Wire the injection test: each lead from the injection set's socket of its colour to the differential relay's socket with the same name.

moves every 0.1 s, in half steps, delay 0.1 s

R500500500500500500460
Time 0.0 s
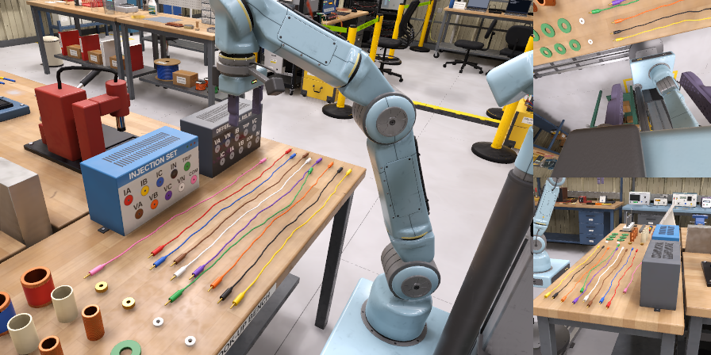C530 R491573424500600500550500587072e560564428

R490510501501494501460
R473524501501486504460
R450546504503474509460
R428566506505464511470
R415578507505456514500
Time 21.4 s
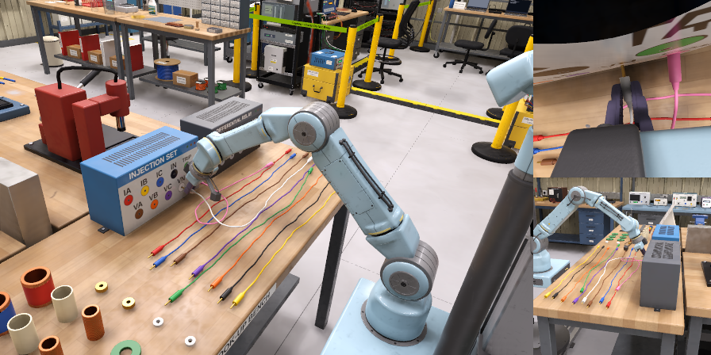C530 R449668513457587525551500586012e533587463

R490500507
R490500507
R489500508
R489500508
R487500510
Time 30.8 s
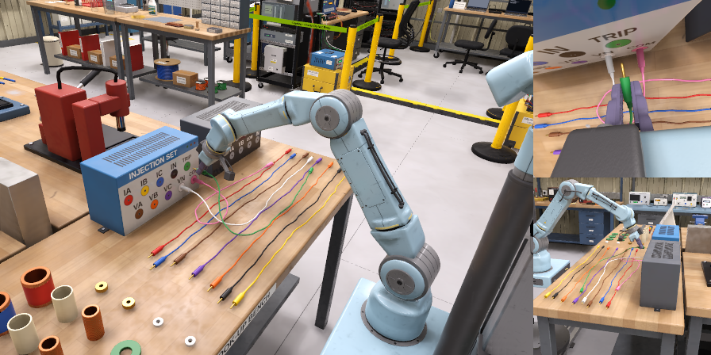C530 R457653517457587525551501586012e544580466

R490502504500500500500
hold
hold
hold
R497498500
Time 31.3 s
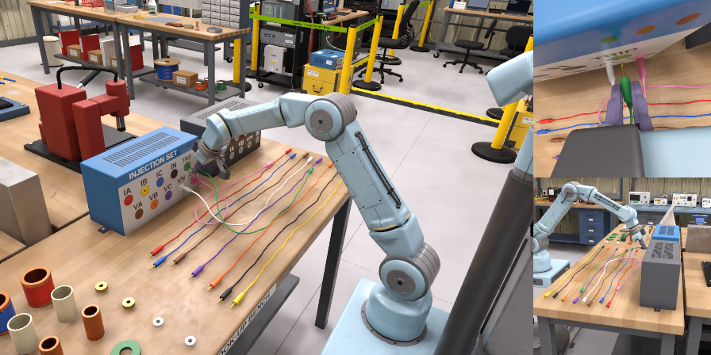C530 R455653519457587525551500586012e543581466

R494498500
R490498501
R490500504
R491500506
R491500506
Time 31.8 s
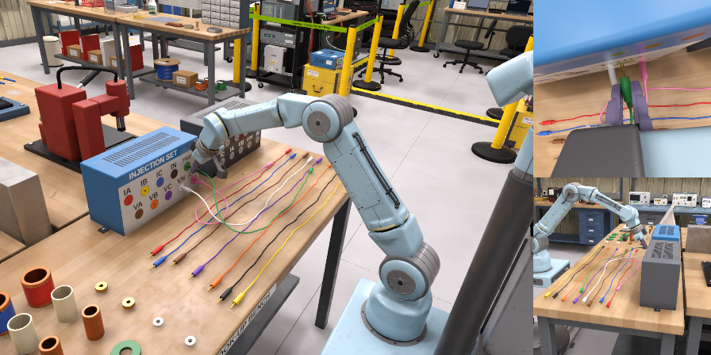C530 R453653519457587525551501586012e541583467

R490500507
R490500507
R490500507
R487500507
R487500507
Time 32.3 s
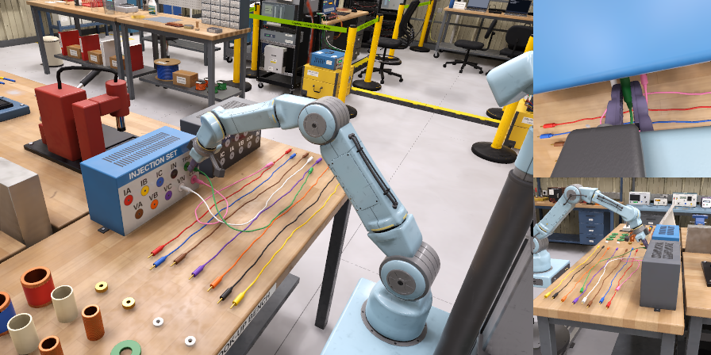C530 R451653521458587525551501586012e539585468

R487500507
R486500508
R486500508
R483500511
R479500512
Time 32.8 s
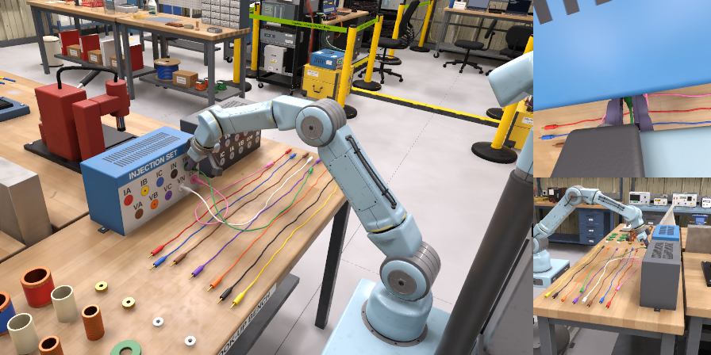C530 R450653521459588524552501586012e537587469

R497502503501500501500
hold
hold
hold
hold
hold
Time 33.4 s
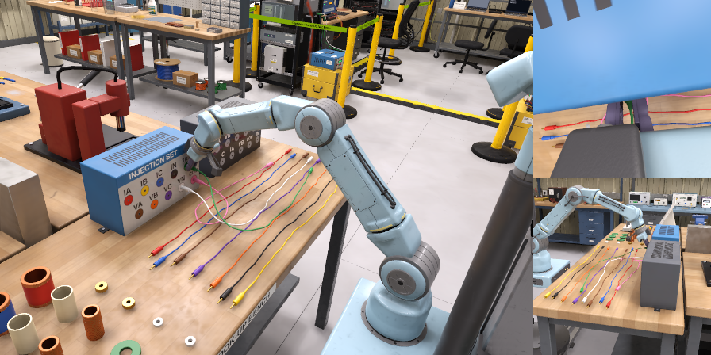C530 R449653521458588524552501586012e538586468

R500500500501498501500
R501500499
hold
hold
R501500499500500500510
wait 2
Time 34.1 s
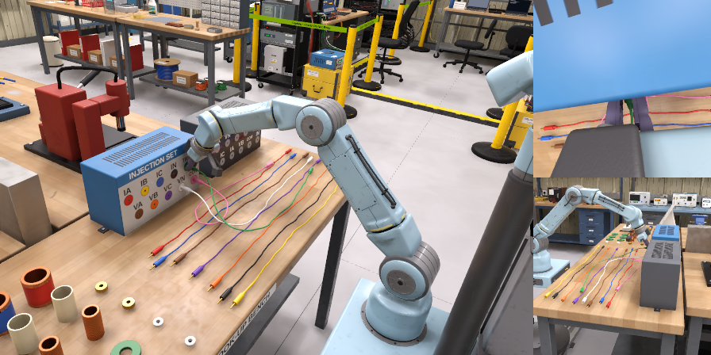C530 R450653521458587525551500586015e538586468

hold
R506492494501496501500
R516480485501488501500
R529470464501476501500
R535470435500460500500
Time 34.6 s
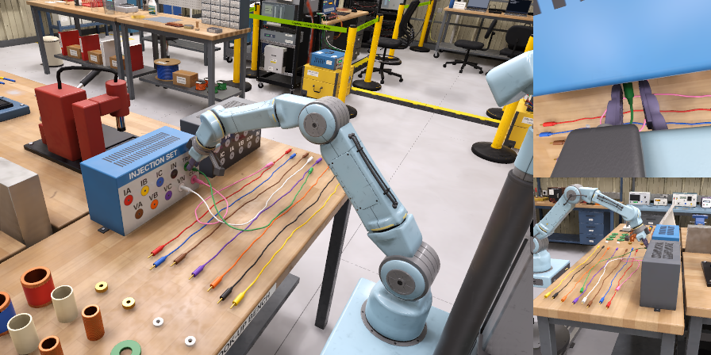C530 R452650519455587522545500589022e544581468

R532480413500450500500
R525496400500446500500
R518506393500446500500
R517508391500446500500
R517510391500444500500
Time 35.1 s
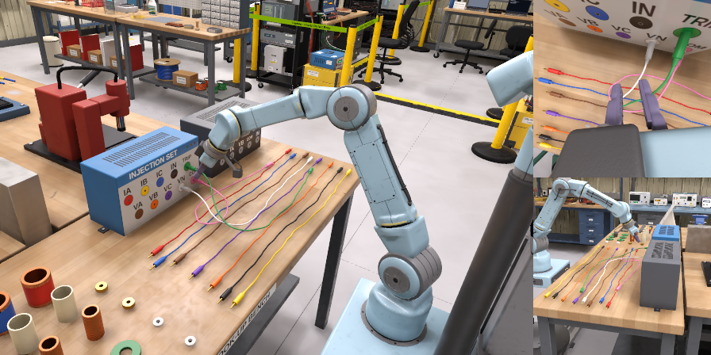C530 R460648494450586500500500600022e557573466

R517510394500446500500
R516512393499446499500
R517512391499444499500
R517512394500446500500
R517510394500446500500
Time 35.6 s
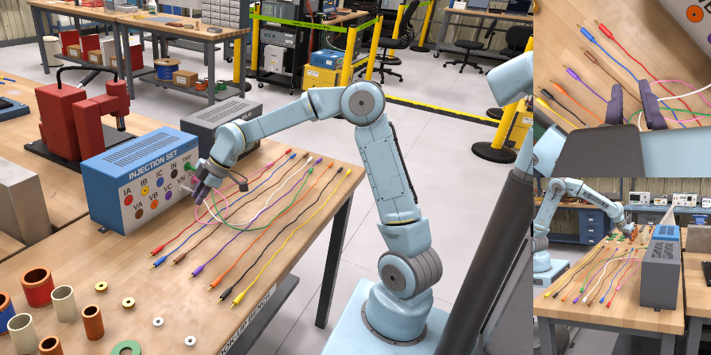C530 R465651464457587475450500586022e561572467

R517518394499446499500
R518534396499448499500
R515552410500456500500
R511568434500470500500
R506568460500486500500
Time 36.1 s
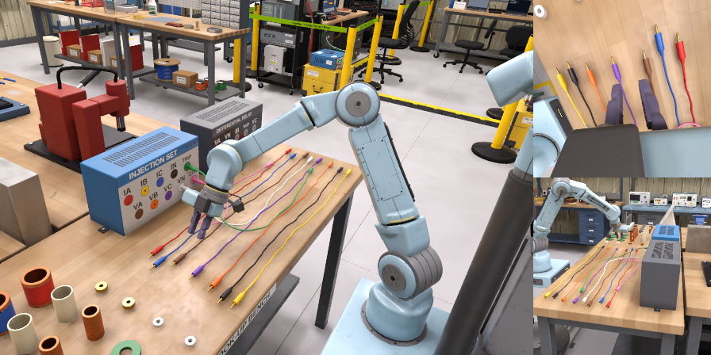C530 R470660438472587459416500555022e553577470

R504552482500496500500
R502532493
R500518500
R500508500
hold
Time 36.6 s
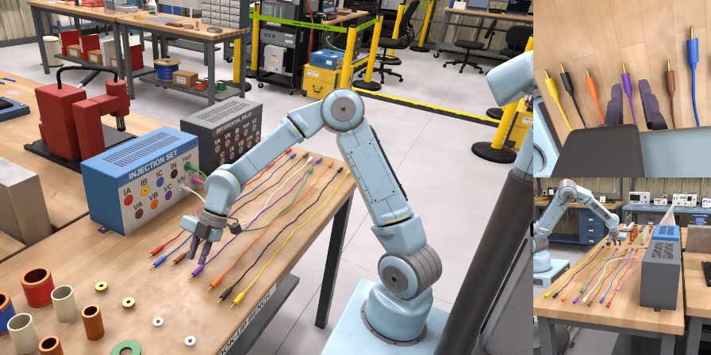C530 R471670434474587458414500552022e549580472

hold
R506512503500498500500
R511526503
R510532504
R506530500
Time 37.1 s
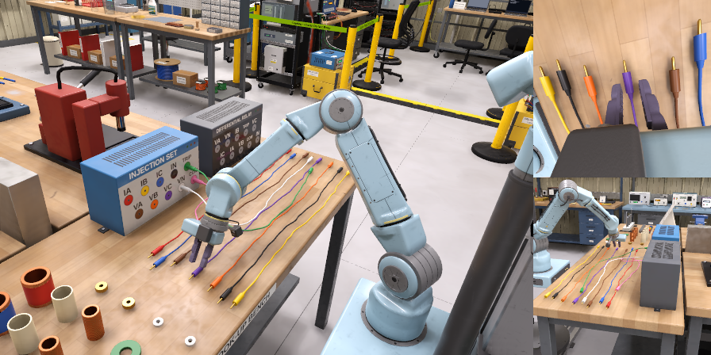C530 R472674434475587457414500551022e548582474

R501524499
R500514500
hold
hold
R500506500501500499478
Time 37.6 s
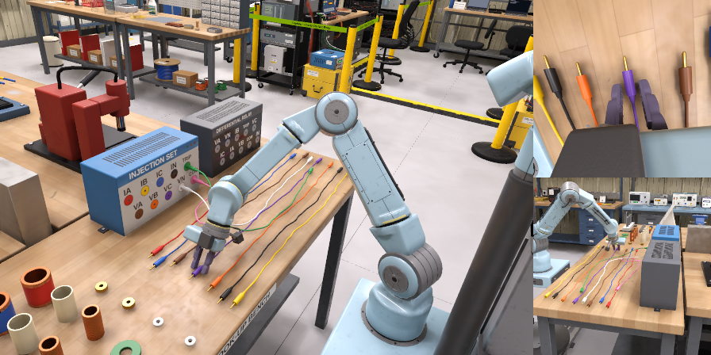C530 R472678434474587457414500551022e547583475

hold
hold
hold
hold
hold
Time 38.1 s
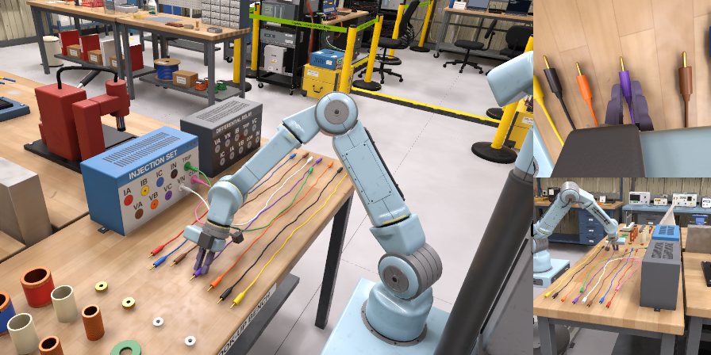C530 R472678434474587458414500551012e547583474

hold
hold
R500484503
R498460507500502500500
R497424514500508500500
R494404523500516500500
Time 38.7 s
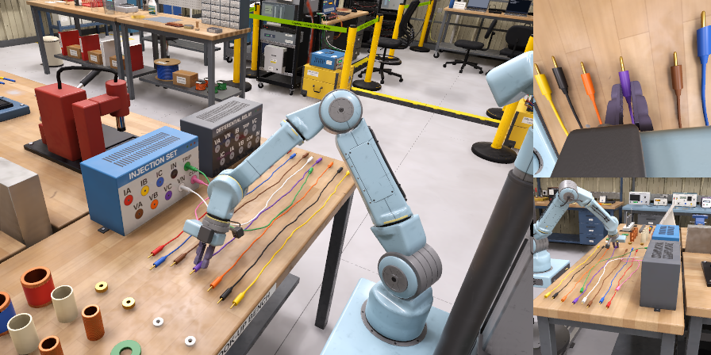C530 R472669436473587458415500553012e551579472

R487410541500528500500
R481434558497540500500
R476468570497550500500
R478498572500552500500
R476512570501552501500
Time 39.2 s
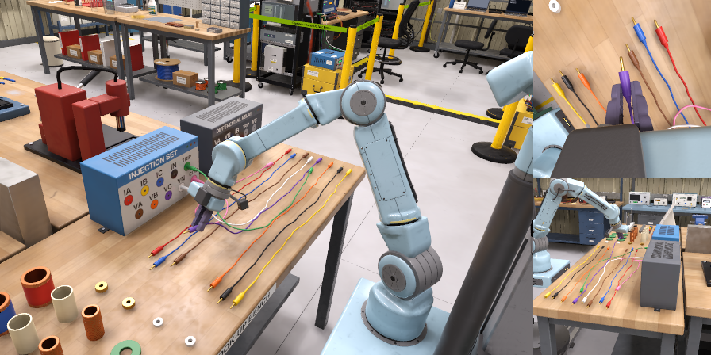C530 R467655451460587471442500581012e559572465

R476514573501552501500
R478512572500552500500
R478512572500552500500
R476512573500554500500
R478512575500554500500
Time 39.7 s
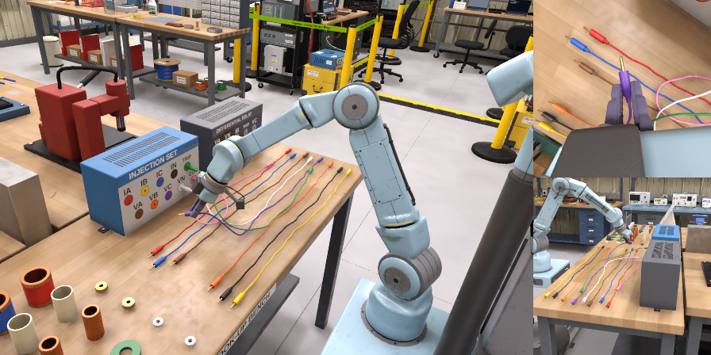C530 R460659471450587493488500599012e554573461

R479512573500552500500
R479512573503552500500
R476516573501554499500
R471522570500552500500
R464530560500542500500
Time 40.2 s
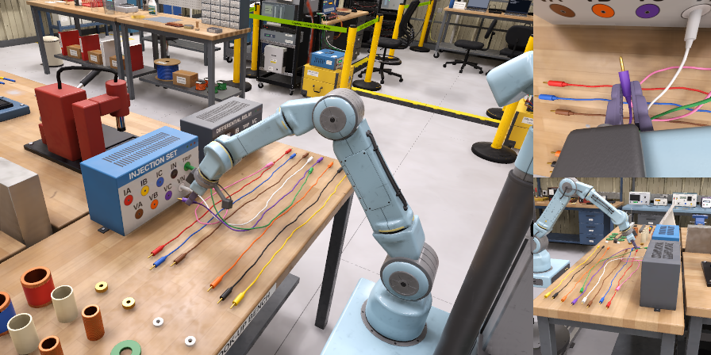C530 R454663491453587518536500593012e542577454

R457538547500532500500
R460528533500520500500
R470512521
R483502511501502501500
R490502504
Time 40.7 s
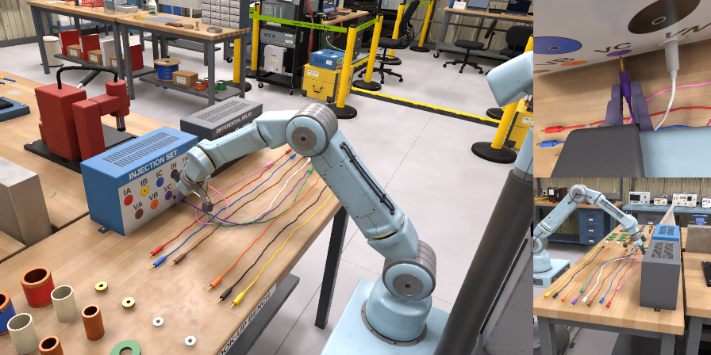C530 R445668499457586525551500586012e531586453

hold
hold
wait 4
R500502500501500501500
R497502500
R493502504
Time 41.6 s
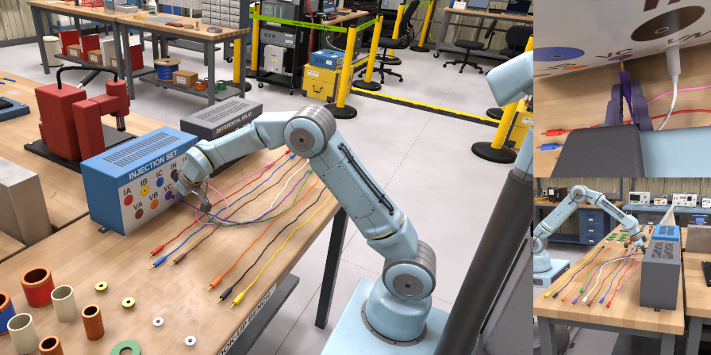C530 R444668499456586526551500586012e530586453

R490500507
R490500507
R490500507
R489500508
R489500508
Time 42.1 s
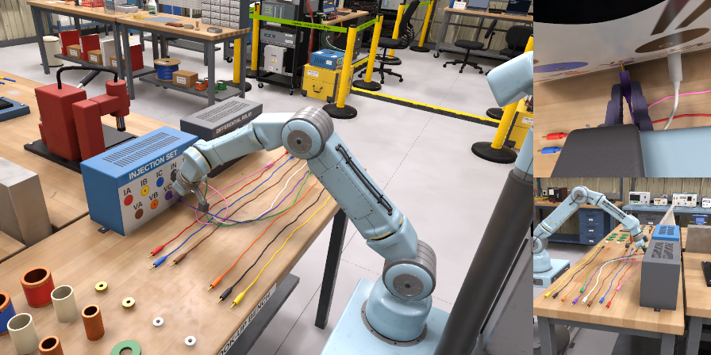C530 R442669500456586526551500586012e529588454

R487500510
R486500511
R483500511
R480500514
R480502514
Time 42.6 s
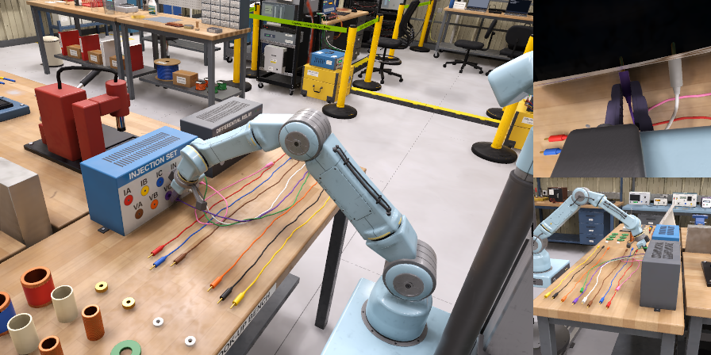C530 R440668501457587525551500586012e527589455

R479502515
R497502503501500501500
R499502501503498503500
hold
hold
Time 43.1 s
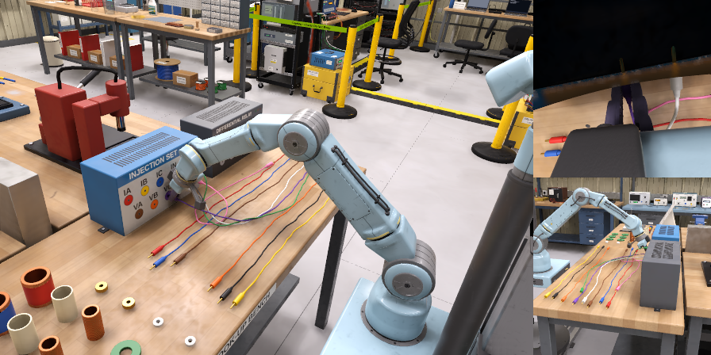C530 R440668501457587525551500586012e527589455

hold
hold
R501500501500500503500
R503500500
R503500500501500501500
hold
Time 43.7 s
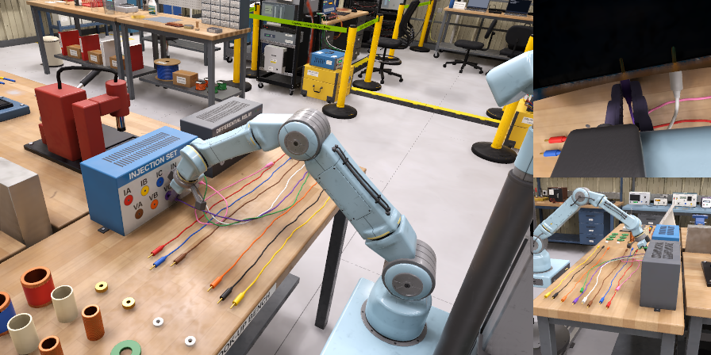C530 R440668501456586525551501586012e528589455

hold
R500500500500500500500
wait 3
R500500500500500500510
hold
hold
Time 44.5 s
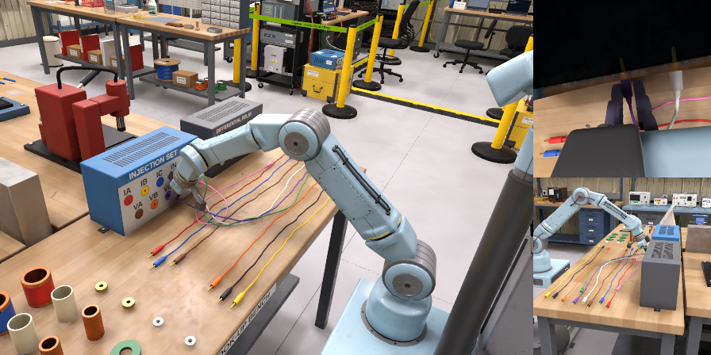C530 R440668501456586525551500586022e528589455

hold
R506494497501498501500
R516478490501492501500
R529464472500480503500
R546458447500466500500
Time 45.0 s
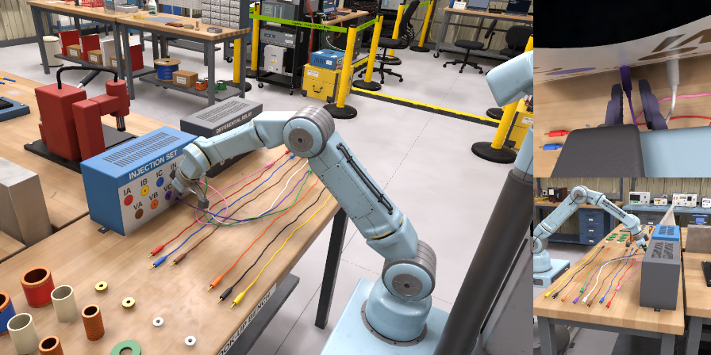C530 R443664498453586522544501590022e533584455

R556462423500454500500
R556476406500448500500
R554492400500448500500
R551498397501446499500
R551500397501446499500
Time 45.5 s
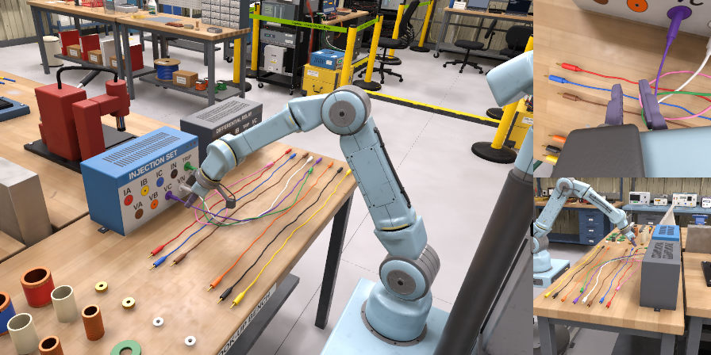C530 R458659474448586500499499600022e552572458

R552502396499446499500
R554502398499446499500
R555502396499444499500
R552502396499444499500
R552502396500444497500
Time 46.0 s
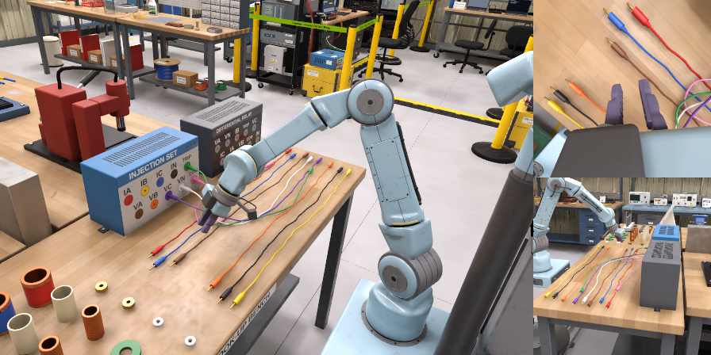C530 R473659447456586475450499587022e563569461

R554502395501446499500
R555506396500446500500
R551518403499450499500
R542536420499460499500
R531546437499472499500
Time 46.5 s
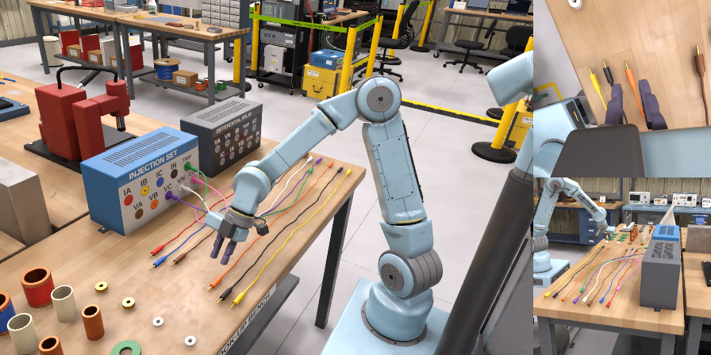C530 R488663421472587459416499555022e563569463

R517542466499486499500
R507532485
R503520494
R501508499
hold
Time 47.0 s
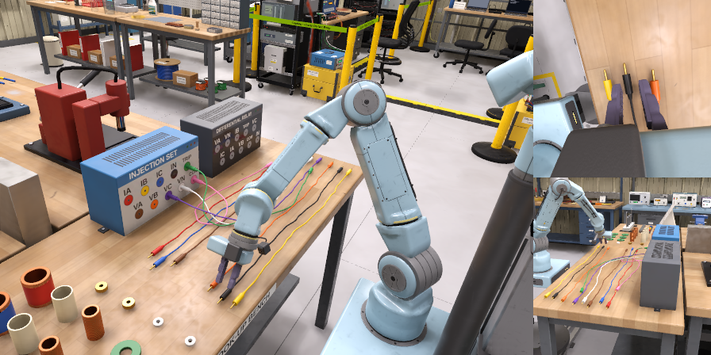C530 R490671416475587457413500550022e558572465

hold
R503514500
R506526500501502499500
R506530500
R503528500
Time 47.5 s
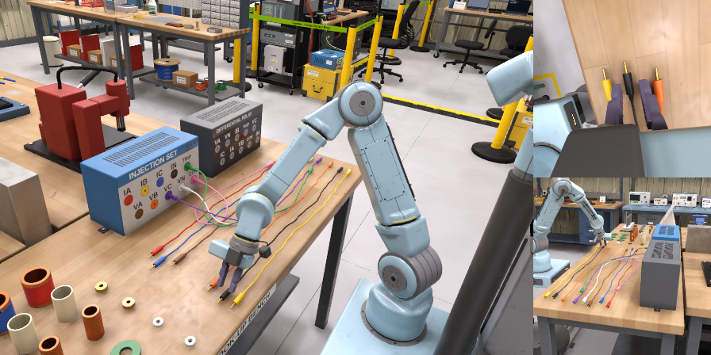C530 R491675416475587457414500550022e555574465

R500520500
R500512500
R500506500
hold
R500502500500500500478
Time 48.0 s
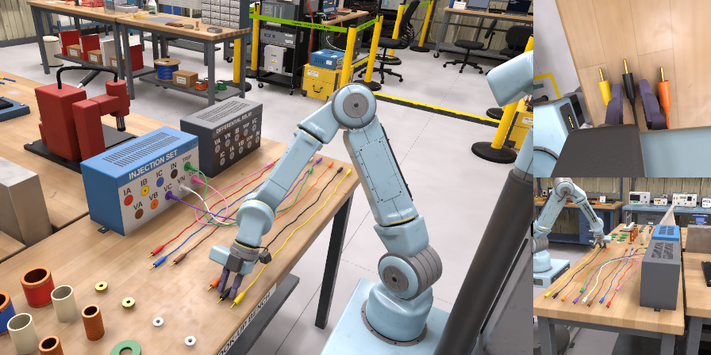C530 R491678416475587457414500550022e553575466

hold
hold
hold
hold
hold
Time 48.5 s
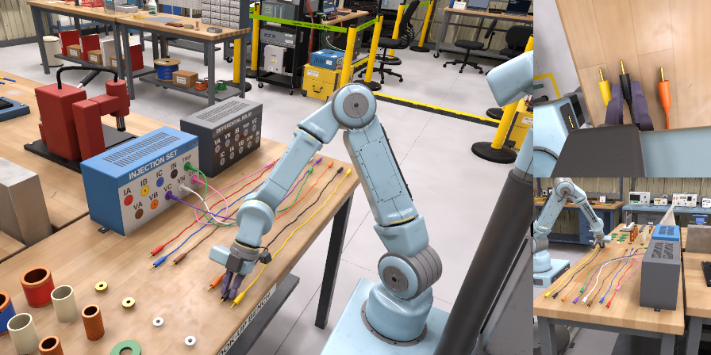C530 R491678416475587457414500550012e553575466

hold
hold
R499482504500502500500
R496458510500504500500
R494424520500508500500
R488404531499514499500
